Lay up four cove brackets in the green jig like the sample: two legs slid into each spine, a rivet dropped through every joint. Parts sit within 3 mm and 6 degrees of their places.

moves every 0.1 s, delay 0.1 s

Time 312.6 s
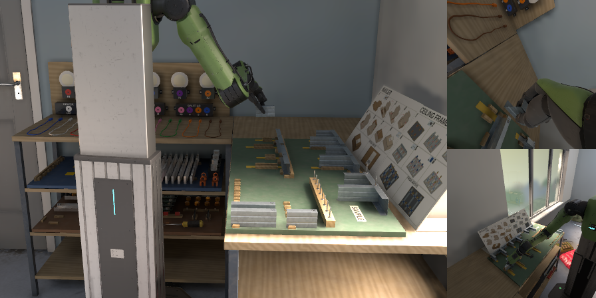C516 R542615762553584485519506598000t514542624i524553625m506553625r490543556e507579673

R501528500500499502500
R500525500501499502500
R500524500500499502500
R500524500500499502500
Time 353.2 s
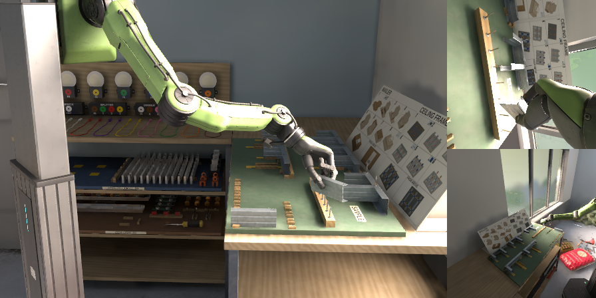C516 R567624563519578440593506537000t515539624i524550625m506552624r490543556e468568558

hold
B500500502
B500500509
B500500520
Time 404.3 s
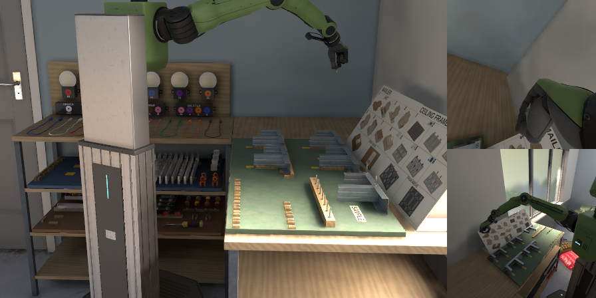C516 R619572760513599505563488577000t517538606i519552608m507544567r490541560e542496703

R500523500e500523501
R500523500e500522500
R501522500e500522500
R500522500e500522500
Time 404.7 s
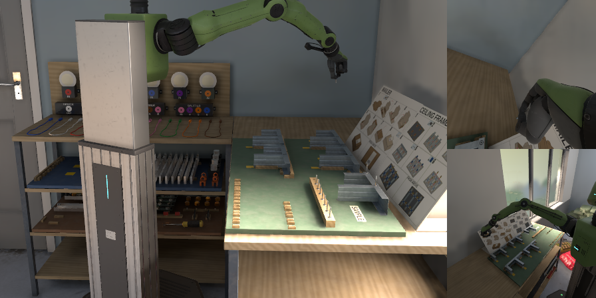C516 R619582760513599505563488577000t517538606i519552608m507544567r490541560e542506703

R500523500e500522500
R500523500e500522501
R500523501e500522501
R500522501e500522501
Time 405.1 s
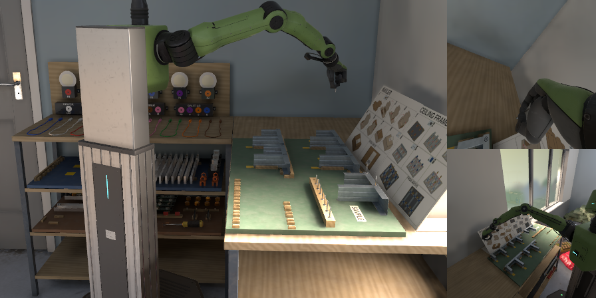C516 R619592760513599505563488577000t517538606i519552608m507544567r490541560e542516703

R500522500e500522500
R500522500e500522500
R500524500e500523501
R500523500e500523501
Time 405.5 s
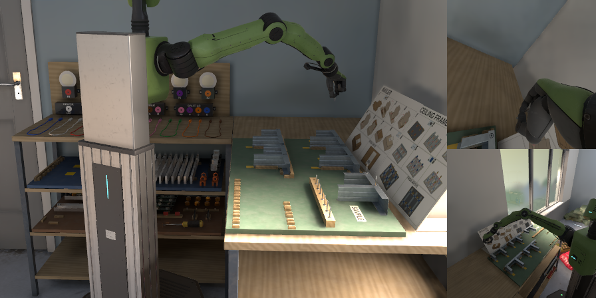C516 R619602760513599505563488577000t517538606i519552608m507544567r490541560e542526703

R500523500e500522501
R500523500e500522500
R500522500e500522501
R501522500e500522501
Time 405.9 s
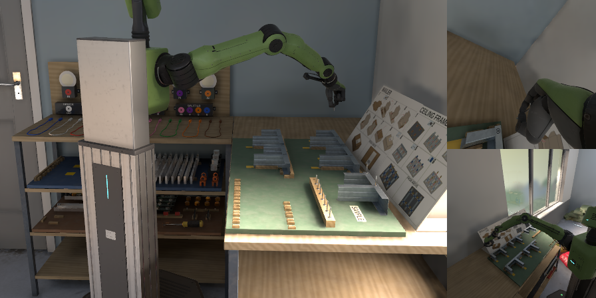C516 R619612760513599505563488577000t517538606i519552608m507544567r490541560e542536703

R501522501e500522501
R500523501e500522501
R500522500e500522500
R500519500e500521499
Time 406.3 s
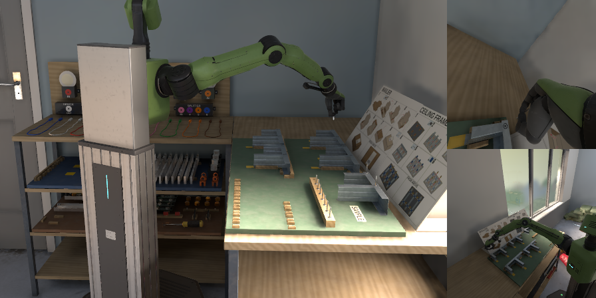C516 R619622760513599505563488577000t517538606i519552608m507544567r490541560e542546703

R500514500e500517499
R500509500e500511499
R499505500e500505500
R499502500
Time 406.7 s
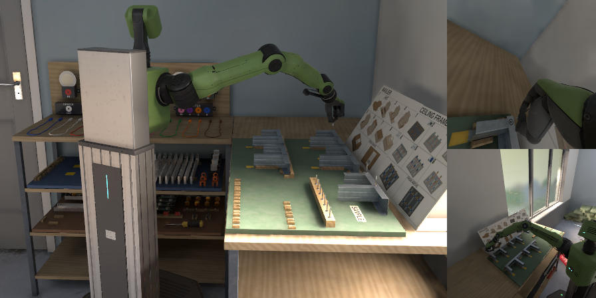C516 R619627760513599505562488577000t517538606i519552608m507544567r490541560e542554703

hold
hold
Rt501502500m500500501
hold
hold
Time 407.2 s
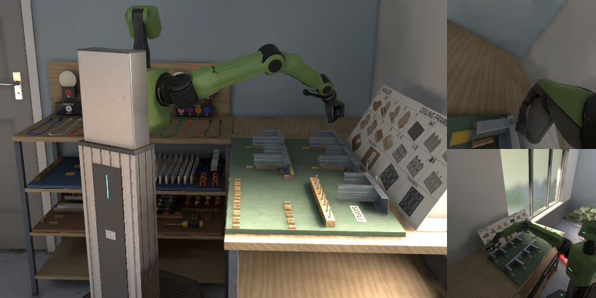C516 R619628760513599505562488577000t517538606i519551608m507544568r490541560e542554703

R499503500500501500500
R498506499501502501500
R498509499501502501500
R499509500500502500500
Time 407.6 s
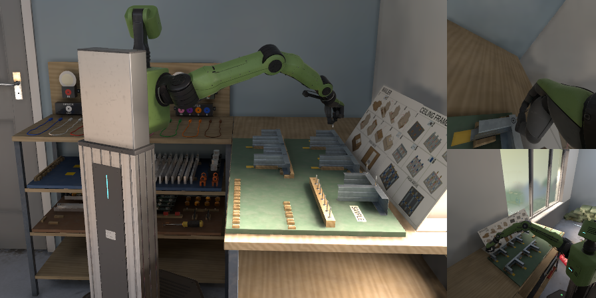C516 R618629760513599506563488576000t517538607i519551608m507544568r490541560e542554703

R500506500
R500502500500501500500
R500500500
hold
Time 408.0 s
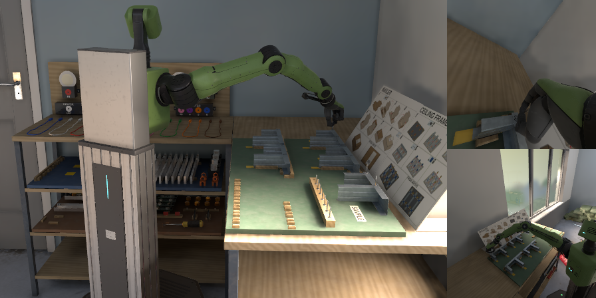C516 R618631760513599505565488575000t517538607i519551608m507544568r490541560e543555703

hold
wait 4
R500500500501501500500
Rt501503498
hold
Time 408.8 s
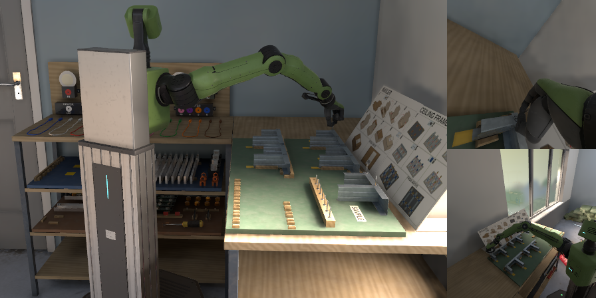C516 R618631760513599506566487574000t517538607i519551608m507544568r490541560e543555703

R500501501
R500502501501501500500
R500503500
hold
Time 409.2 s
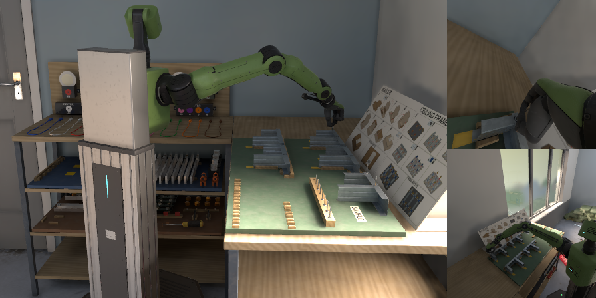C516 R619632760513599506567486573000t518538606i519552608m507544568r490541560e543555703

R500501500500500500500
hold
hold
hold
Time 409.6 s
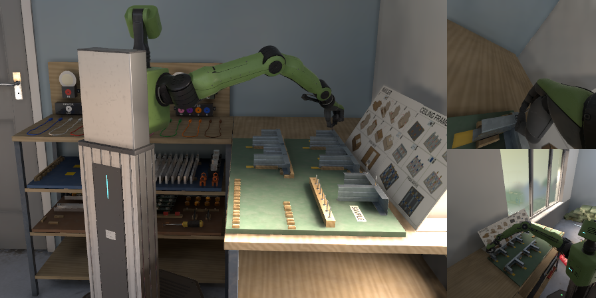C516 R619632760513599506567486573000t518538606i519552608m507544568r490541560e543555703

hold
hold
R499502500
R499504500500501500500
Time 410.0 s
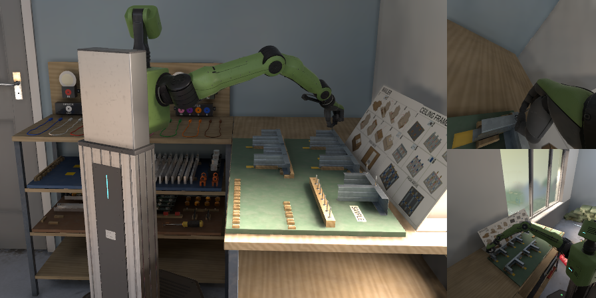C516 R619632760513599506567486573000t518538606i519552608m507544568r490541560e543555703

R500506500
R500505501500501500500
R500503500500501500500
hold
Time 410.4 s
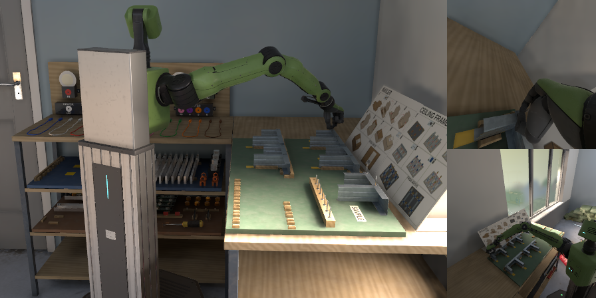C516 R618635760513599506568487572000t518538606i519552608m507544568r490541560e543556704

hold
hold
Rt500501499i500499499
Rt499500500i500499500
Rt500498500i500502500
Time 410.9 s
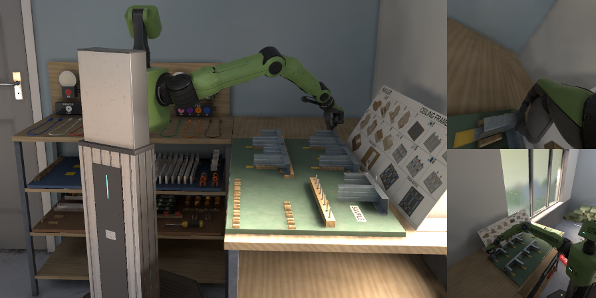C516 R619635760513599506568487572000t518538606i519552608m507544568r490541560e543556704

Rt500497500i499503500
Rt501496501i500504500
Rt500495501i499508500m500500502r500500502
Rt500498500m500499503r500499504
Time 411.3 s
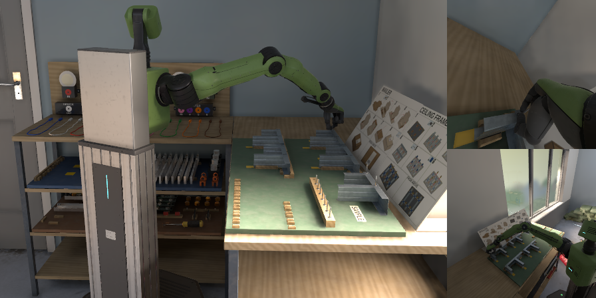C516 R619635760513599506568487572000t518534607i519555608m507544568r490541560e543556704

Rm500499503r500499504
Rm500500502r500499503
Rm500500502r500500502
Rm499500502
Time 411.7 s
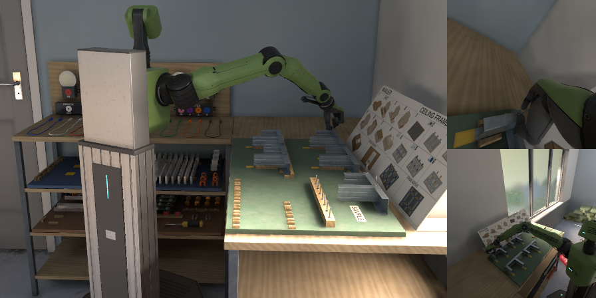C516 R619635760513599506568487572004t518533606i518561608m507543571r490540565e543556704

Rm499500502
R500497501500499500500m500501502
R500491501500498500500
R499482500500496500500
R499474499500493500500
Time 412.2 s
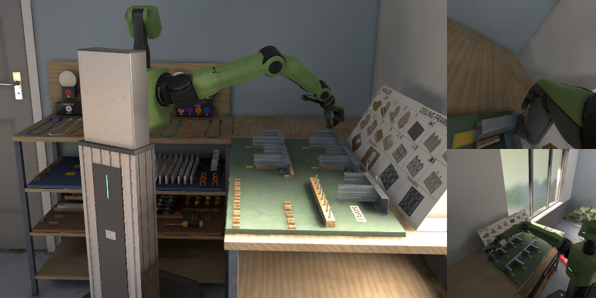C516 R619632761513599506567487573005t518533606i518561608m507543574r490540566e543556704

R493476499499490500500
R481489498498486501500
R469503498498484501500
R463511498498483501500
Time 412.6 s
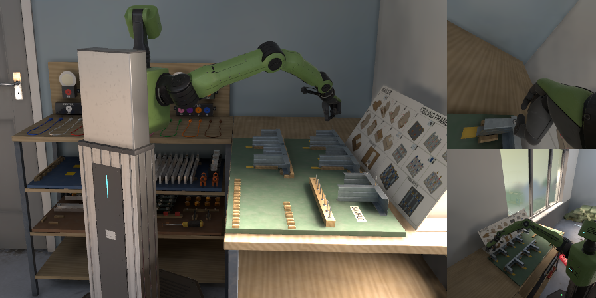C516 R613625760511599507553488584005t518533606i518561608m507544574r490540566e542551699

R460513499499482501500
R458512501499482501500
R458510502500483500500
R459508503501483500500
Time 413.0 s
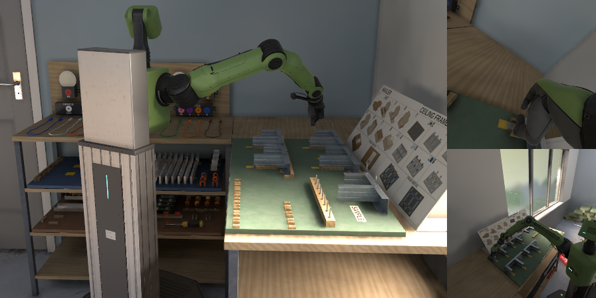C516 R596631760509599508529490595005t518533606i518561608m507544574r490540566e542549690

R463505502502485500500
R472503502502489500500
R483501501501493500500
R493500501
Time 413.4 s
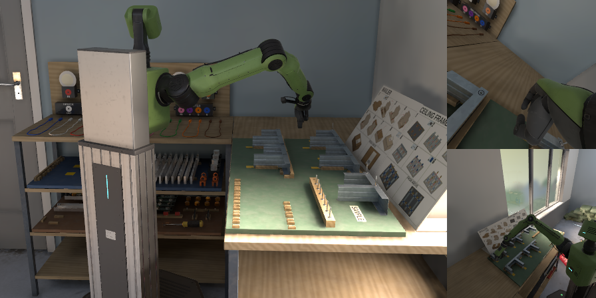C516 R582633762508599511511488599005t518533606i518561608m507544574r490540566e541548684

R498500500
hold
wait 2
B500500499
B500500494
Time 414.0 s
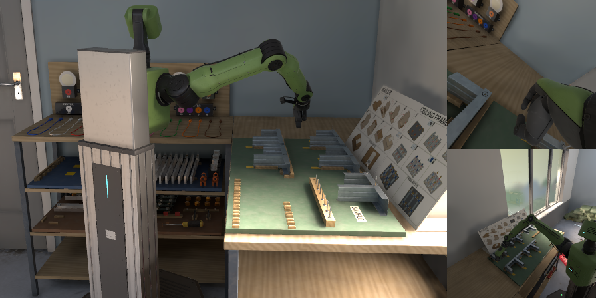C516 R581633762508599512509488599005t518533606i518561608m507544574r490540566e541548683

B500500485
B500500474
R501500499 B500500463
B500500453
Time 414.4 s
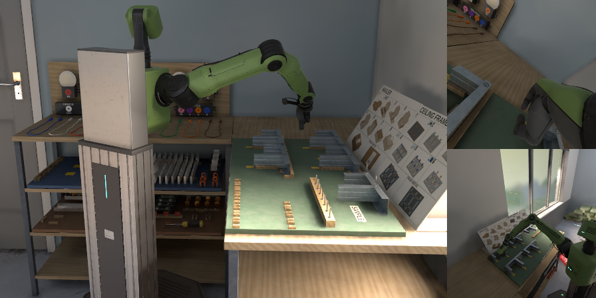C516 R584633753508599511515488598005t518533606i518561608m507544574r490540566e541548678

B500500445
R500500499 B500500438
B500500432
B500500427
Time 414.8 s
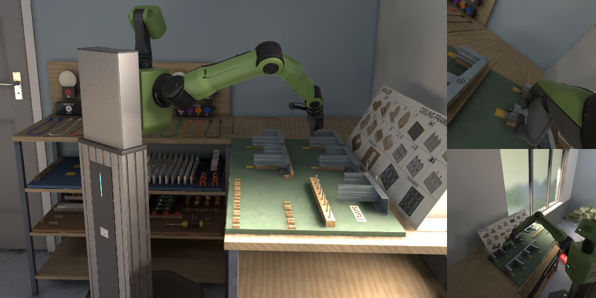C516 R592633723510599509531488594005t518533606i518561608m507544574r490540566e536548659

B500500423
B500500420
B500500420
B500500421
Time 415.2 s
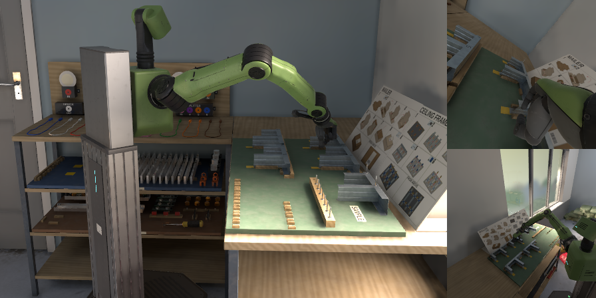C516 R593633682512599507552488584005t518533606i518561608m507544574r490540566e525549633

R500500500 B500500423
B500500427
B499500432
B499500439
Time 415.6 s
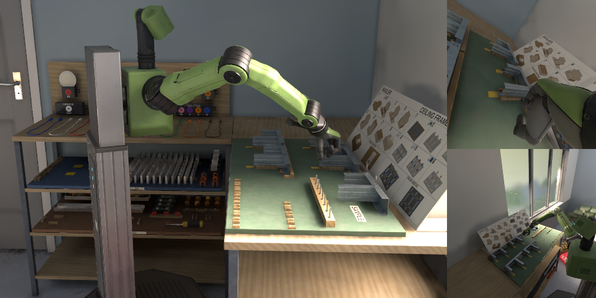C516 R586633642513599504570488570005t518533606i518561608m507544574r490540566e507549609

R500499501 B500500447
B500500455
R501500502 B500500465
B500500475
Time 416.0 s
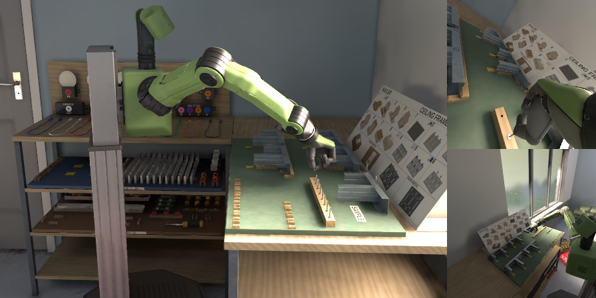C516 R575633617514599502580488559005t518533606i518561608m507544574r490540566e492549596

B500500486
R500500502
hold
hold
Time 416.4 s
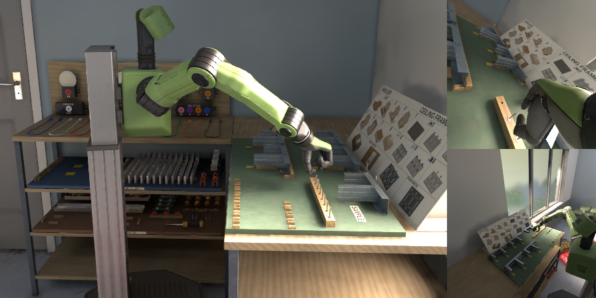C516 R572633612514599501582488556005t518533606i518561608m507544574r490540566e487548592

hold
hold
hold
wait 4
R501504503500503500500
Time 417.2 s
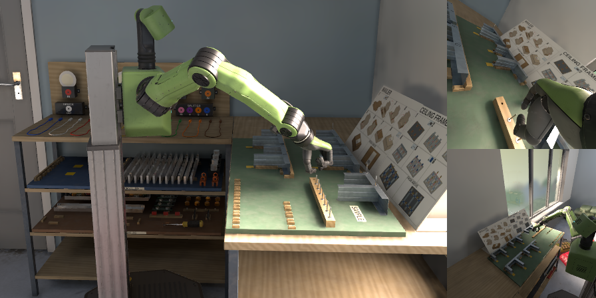C516 R573633612514599501582488556005t518533606i518561608m507544574r490540566e487548592

R502509505500507500500
R501516504500512500500
R501521502500514500500
R500519500500512500500
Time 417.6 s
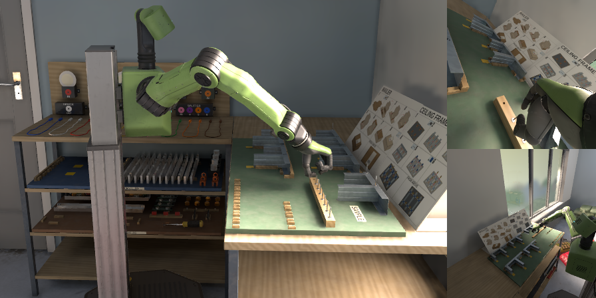C516 R573638613514599500589488545005t518533606i518561608m507544574r490540566e488549593

R500513500500509500500
R500507500500505499500
hold
R500500500500500500500
